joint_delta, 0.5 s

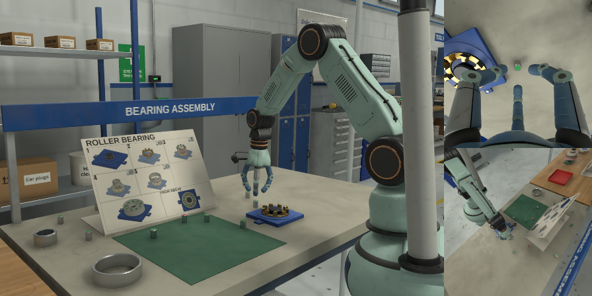R joints 27 28 104 5 39 39, 441 -229 947, 5 -2 -100, 34 -94 4, 42, tips 0 -29 146, 25 14 146, -25 14 146. Torso joints 294. Base. Camera -72 1038 1327, 45 -88 -17, -89 -46 1

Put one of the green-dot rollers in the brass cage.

R498524463488548513502t500499500i501500500m499500500 B500500500
